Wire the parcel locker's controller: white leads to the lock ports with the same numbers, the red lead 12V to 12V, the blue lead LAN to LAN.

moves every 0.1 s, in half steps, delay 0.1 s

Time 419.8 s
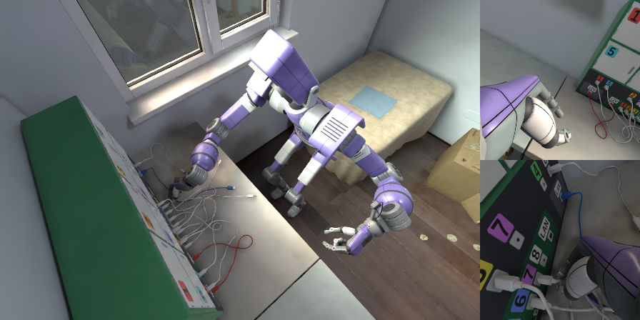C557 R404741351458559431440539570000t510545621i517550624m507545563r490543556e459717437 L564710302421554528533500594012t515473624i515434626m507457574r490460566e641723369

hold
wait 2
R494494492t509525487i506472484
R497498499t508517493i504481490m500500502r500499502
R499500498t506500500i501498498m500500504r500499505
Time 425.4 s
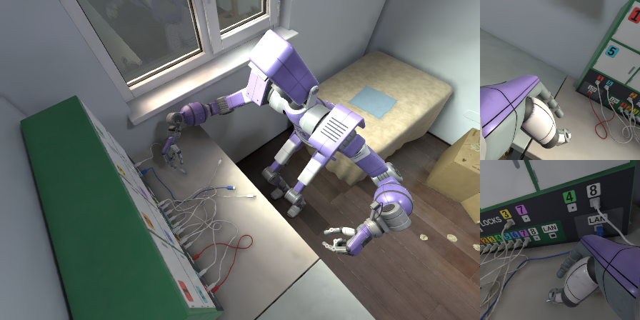C557 R407736402544566439415508447011t515528625i515565625m506544574r490540566e465723486 L564710302421554528533500594012t515473624i515434626m507457574r490460566e641723369

R497522513494494505500
R498514505
hold
hold
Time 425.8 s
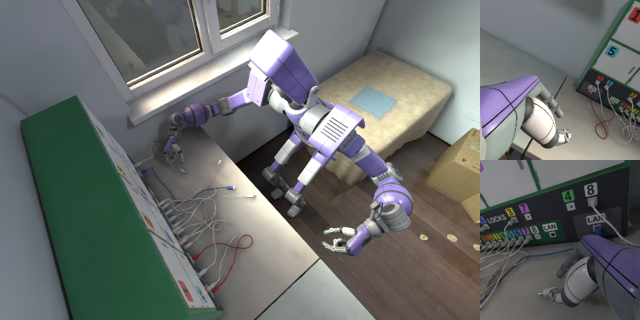C557 R407740405544564437418500443011t515528625i515565625m506544574r490540566e468725487 L564710302421554528533500594012t515473624i515434626m507457574r490460566e641723369

hold
R504504491500496500500
R509508482500494500500
R512516476500492500500
R512522476500492500500
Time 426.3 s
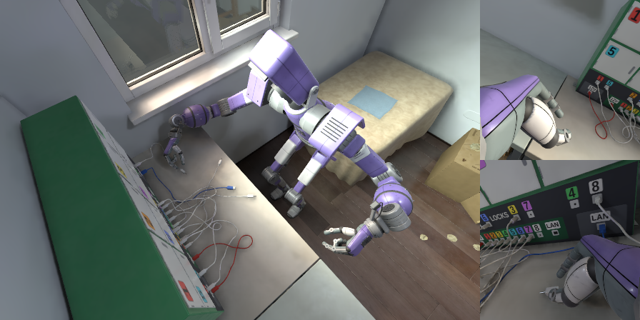C557 R408741403545564438420500441011t515528625i515565625m506544574r490540566e467726485 L564710302421554528533500594012t515473624i515434626m507457574r490460566e641723369

R509526482
R504524491
R503520496
R502514499
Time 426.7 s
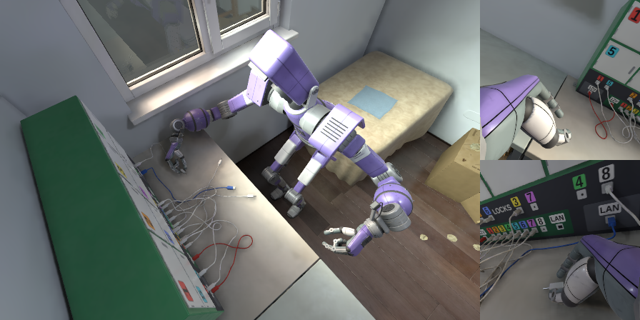C557 R410746399547564440421500438011t515528625i515565625m506544574r490540566e468727482 L564710302421554528533500594012t515473624i515434626m507457574r490460566e641723369

R500508500
hold
hold
Rt499504500i500498500
Rt499506500i500496501
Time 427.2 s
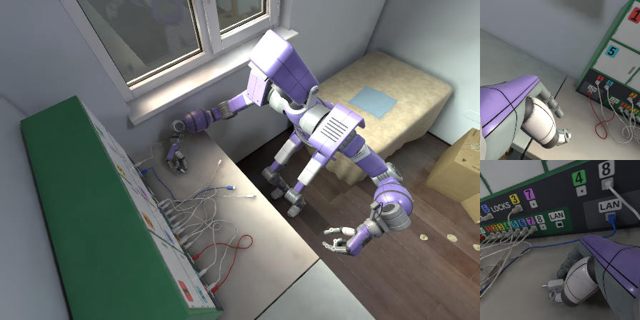C557 R410747399547564440421500438011t516529625i515565625m506544574r490540566e468728482 L564710302421554528533500594012t515473624i515434626m507457574r490460566e641723369

hold
Rt499506500i500495500
Rt499505500i501492500
Rt499506500
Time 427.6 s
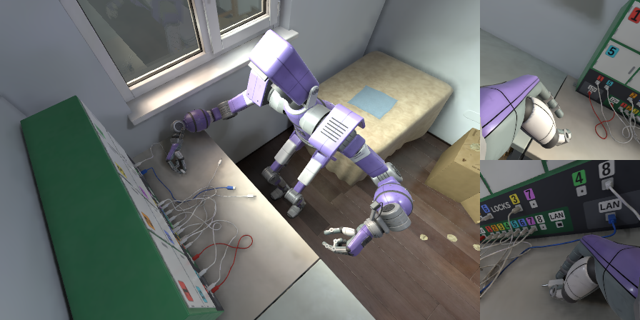C557 R410747399547564440421500438003t516534625i515561626m506544574r490540566e468728482 L564710302421554528533500594012t515473624i515434626m507457574r490460566e641723369

Rt500504498i501495498
Rt500509497i501491496m500500498r500500498
Rt500513494i502487494m500500497r500500497
Rt500509497i501492497m500500497
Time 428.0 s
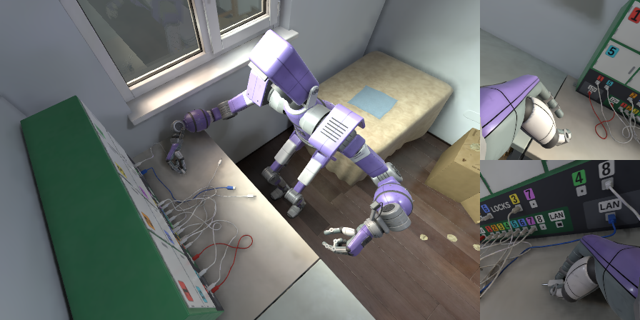C557 R410747399547564440421500438001t516535625i516558626m506544573r490540565e468728482 L564710302421554528533500594012t515473624i515434626m507457574r490460566e641723369

Rt500507498i501494498m500500497r500500497
Rm500500497r500500497
Ri501494498m500500497
Rm500500497r500500497
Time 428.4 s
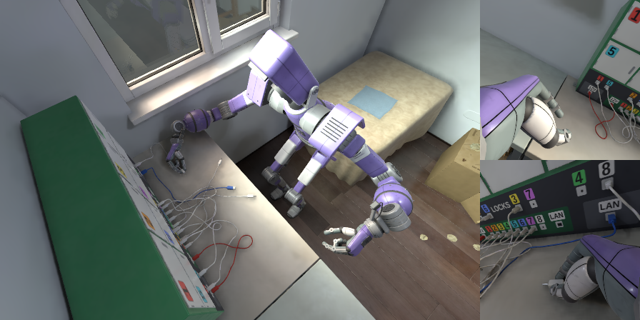C557 R410748399547564440421500438001t516535625i516558625m506544568r490540560e468728482 L564710302421554528533500594012t515473624i515434626m507457574r490460566e641723369

hold
R500498500m500500497r500501498
R501492497502500499500
R504482494503504496500
R504478491508512494500
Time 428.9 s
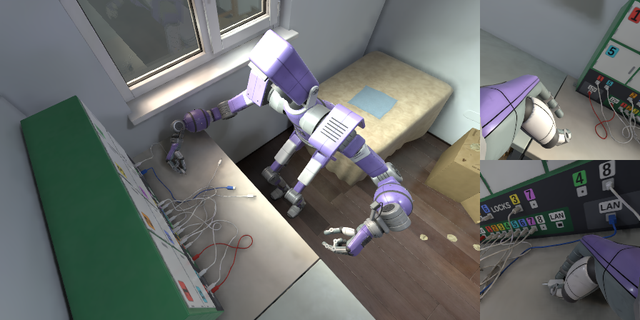C557 R410746399547564440421502439001t516535625i516558625m506544565r490541558e468727482 L564710302421554528533500594012t515473624i515434626m507457574r490460566e641723369

R505478488511518490500
R503478485513522486500
R502478481517526485500t500509498i501492498r500501499
R502480481519528484500t500510497i501491497m500501499
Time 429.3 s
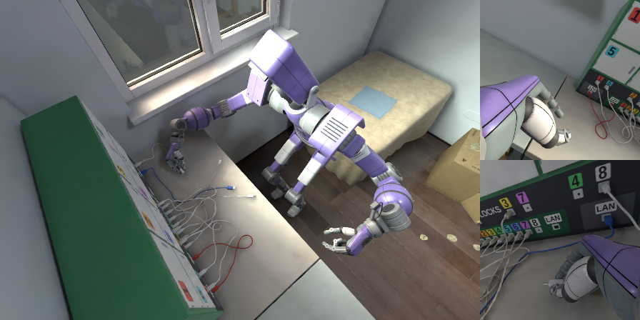C557 R410742396545566439414512450001t516535625i516558625m506544565r490541558e467726484 L564710302421554528533500594012t515473624i515434626m507457574r490460566e641723369

R502484481516528483500t500511496i502489496m500501498r500501498
R502486481515528481500t501512496i502488496
R500486482512528480500t501514495i502487495r500501499
R500486482512530480500t500510497i501491497m500500499
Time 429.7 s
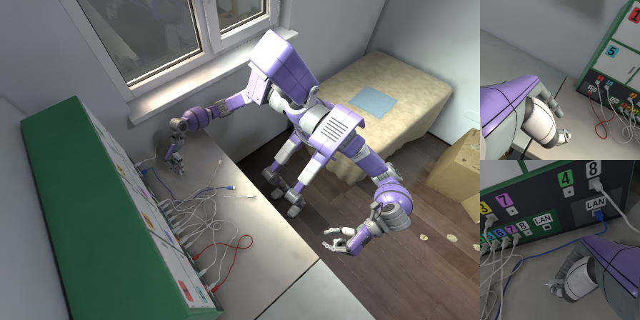C557 R411739392541568439409529471001t516536624i516558625m506545564r490543556e464723482 L564710302421554528533500594012t515473624i515434626m507457574r490460566e641723369

R500490482512528480500t501511497i502490497
R501490479511528478500t500506498i501494498
R501490479511528477500m500500501
R501490479509528478500r500499501
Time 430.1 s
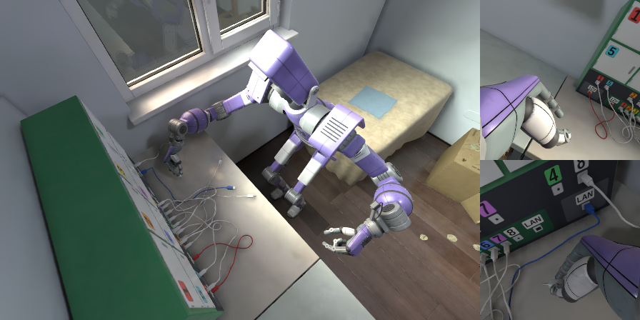C557 R411736388538567436411544494001t515536624i516559626m506545563r490543556e460722476 L564710302421554528533500594012t515473624i515434626m507457574r490460566e641723369

R500490478509528478500m500499502
R500488478509528478500
R500488473505528479500
R499486467503530483500
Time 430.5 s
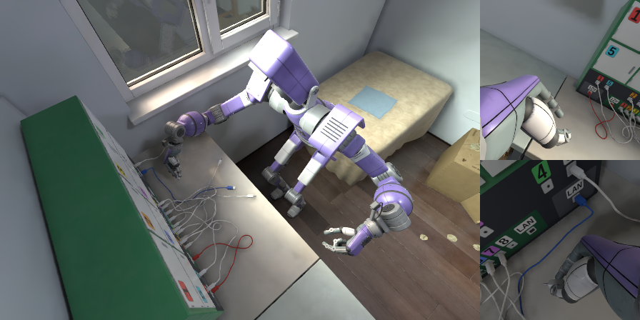C557 R410733383534565432421560517001t515535624i516559625m506544565r490542557e457720465 L564710302421554528533500594012t515473624i515434626m507457574r490460566e641723369

R498486461500530491500
R497488459498532501500
R497494463496534511500
R497498468497534515500
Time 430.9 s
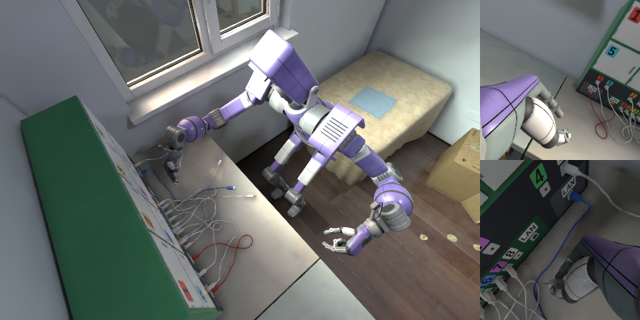C557 R409731374518563425428561534001t515535624i516559625m506544565r490542557e457720457 L564710302421554528533500594012t515473624i515434626m507457574r490460566e641723369

R496502471497534517500
R494504471499534516500
R494506474499534516500
R494508474499532516500
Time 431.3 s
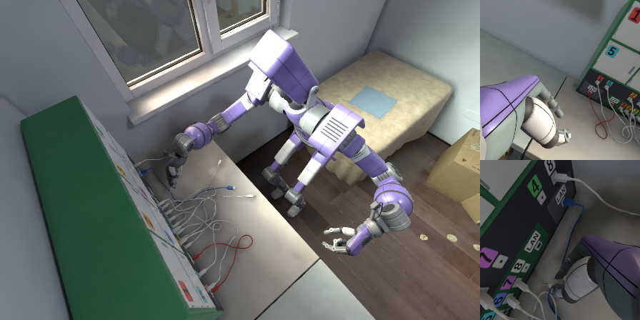C557 R407732368492563423432553551001t515535624i516559625m506544565r490542557e460723451 L564710302421554528533500594012t515473624i515434626m507457574r490460566e641723369

R492514475502534517500e510506466
R488516477504534516500t502507498r500500501
R487518480503532514500
R489522479505530513500
